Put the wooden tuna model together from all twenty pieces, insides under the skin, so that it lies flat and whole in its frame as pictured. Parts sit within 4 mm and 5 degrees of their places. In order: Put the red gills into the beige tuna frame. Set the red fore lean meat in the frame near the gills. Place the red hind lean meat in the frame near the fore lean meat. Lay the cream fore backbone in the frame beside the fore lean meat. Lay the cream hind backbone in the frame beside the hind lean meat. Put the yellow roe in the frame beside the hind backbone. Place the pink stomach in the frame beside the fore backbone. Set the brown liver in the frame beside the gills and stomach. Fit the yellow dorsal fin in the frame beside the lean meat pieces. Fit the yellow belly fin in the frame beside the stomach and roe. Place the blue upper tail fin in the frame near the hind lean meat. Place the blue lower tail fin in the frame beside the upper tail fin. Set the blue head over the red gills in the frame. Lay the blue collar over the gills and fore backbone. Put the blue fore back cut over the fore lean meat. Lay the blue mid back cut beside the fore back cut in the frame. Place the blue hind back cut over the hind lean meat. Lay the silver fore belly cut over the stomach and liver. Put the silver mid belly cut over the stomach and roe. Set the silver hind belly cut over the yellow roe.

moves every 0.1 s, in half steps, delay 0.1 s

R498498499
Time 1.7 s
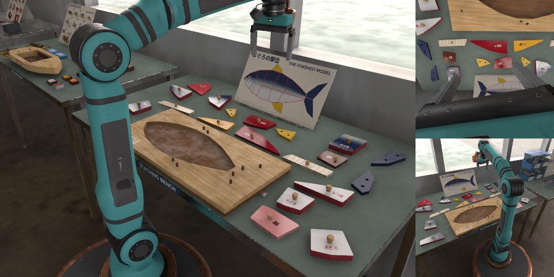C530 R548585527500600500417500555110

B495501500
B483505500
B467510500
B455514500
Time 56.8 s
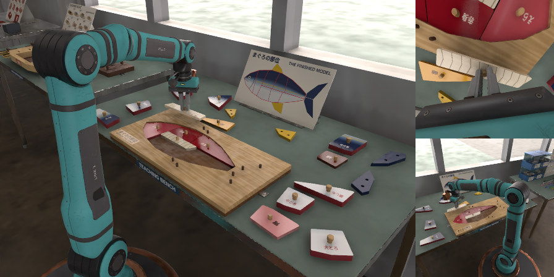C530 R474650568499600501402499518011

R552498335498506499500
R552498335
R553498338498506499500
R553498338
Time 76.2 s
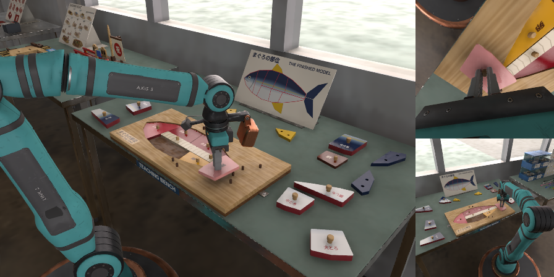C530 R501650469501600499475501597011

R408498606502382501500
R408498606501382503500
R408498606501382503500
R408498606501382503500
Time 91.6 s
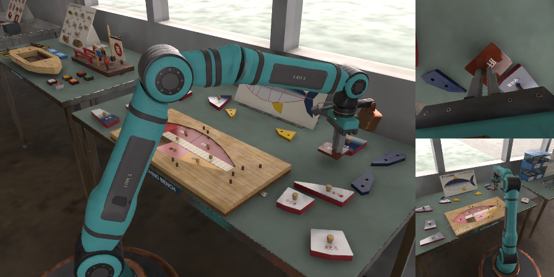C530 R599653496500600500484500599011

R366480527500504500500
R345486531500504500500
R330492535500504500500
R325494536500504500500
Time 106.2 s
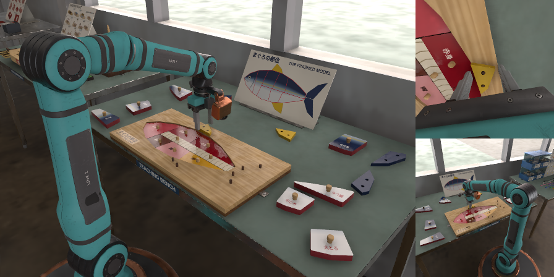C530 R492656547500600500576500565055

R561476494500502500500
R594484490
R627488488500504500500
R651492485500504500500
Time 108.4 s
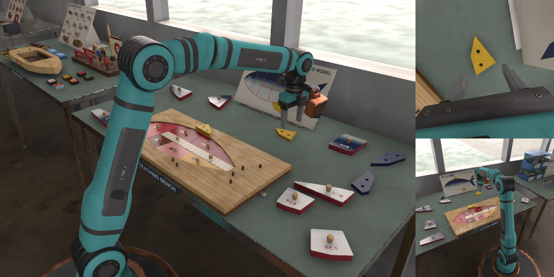C530 R572653539500600500581500559071

hold
R496496500
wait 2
R497514501
R497532501
R497552501
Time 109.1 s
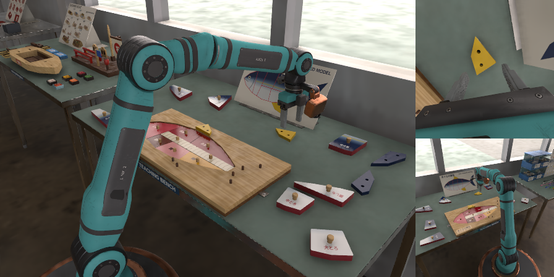C530 R572653540500600500581500559071

R496558498
R496552498
R496542498
R498528499
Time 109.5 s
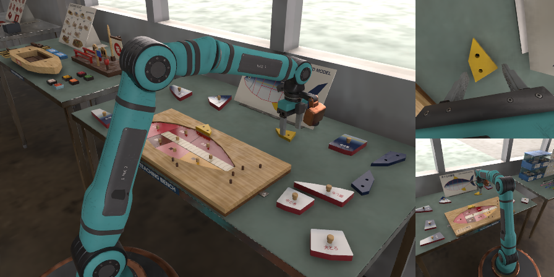C530 R572662540500600500581500559071

R498516499
R498508499
hold
hold
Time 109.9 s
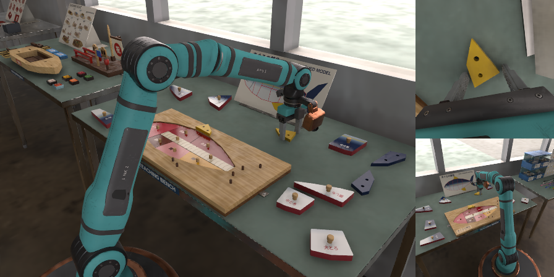C530 R572666540500600500581500559071

R498498499500502500460
R498496499500502500460
R498496499500500500460
R497496501500500500490
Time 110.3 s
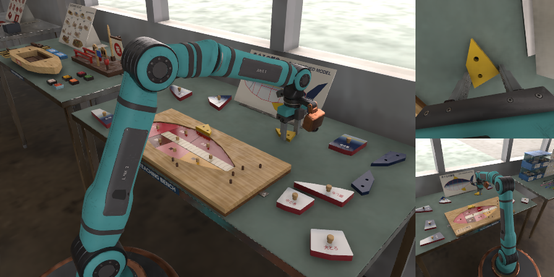C530 R572666540500600500581500558059

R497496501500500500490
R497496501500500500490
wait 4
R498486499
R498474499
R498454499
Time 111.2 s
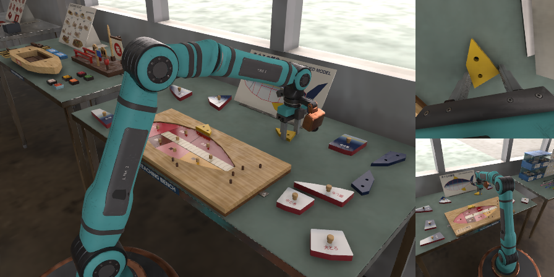C530 R572666540500600500581500558059

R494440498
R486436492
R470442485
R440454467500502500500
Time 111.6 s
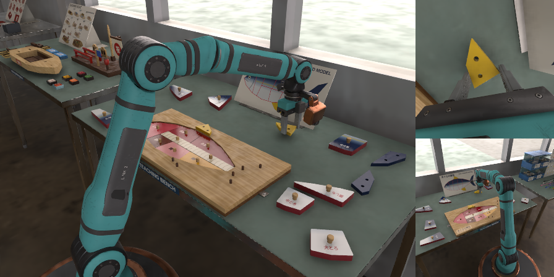C530 R572658539500600500581500558059

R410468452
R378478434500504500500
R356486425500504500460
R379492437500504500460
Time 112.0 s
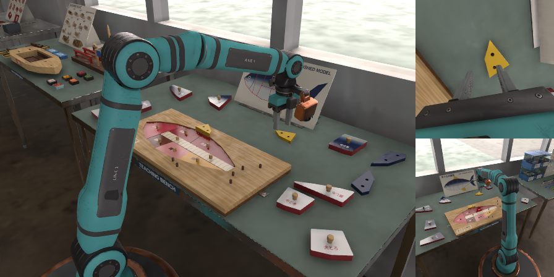C530 R561653533500600500582500558049

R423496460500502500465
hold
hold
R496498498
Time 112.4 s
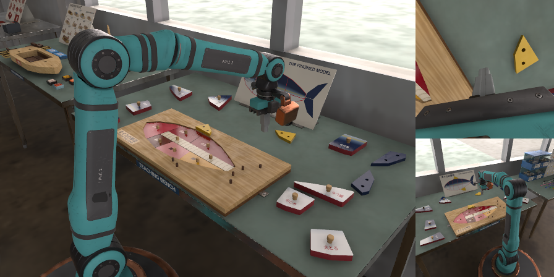C530 R546652525500600500583500556000

hold
R504496502500500500540
R517498507500498500540
R542498518500498500540
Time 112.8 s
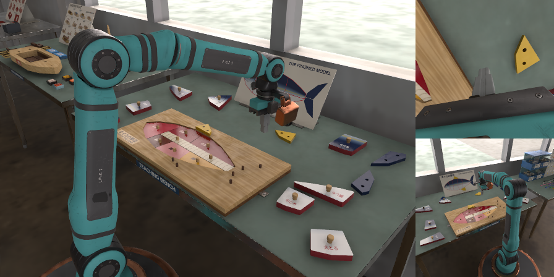C530 R546652525500600500583500556008

R575498533500496500540
R601498544500494500524
R616500550500494500500
R606500546501494498500
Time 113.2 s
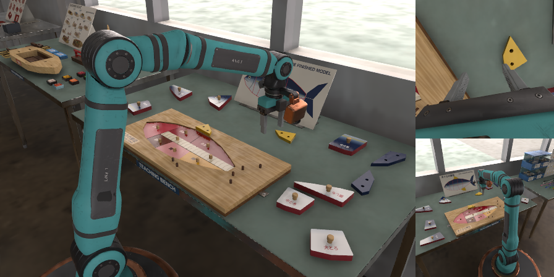C530 R555652529500600500582500558072

R584500537
R553498523501496498500
hold
R509498504
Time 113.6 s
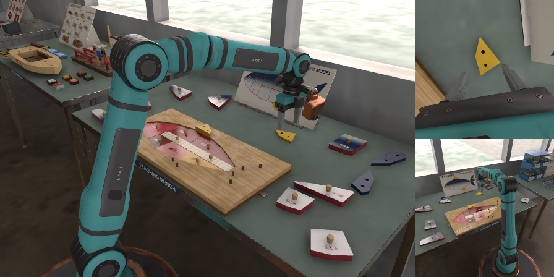C530 R570652536500600500580500560072

hold
hold
R500514500
R500532500
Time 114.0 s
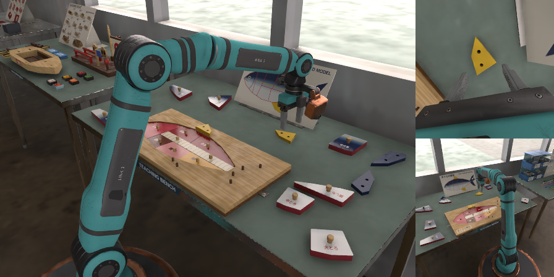C530 R572653536500600500580500561072

R500552500
R500560500
R498554499
R498544499
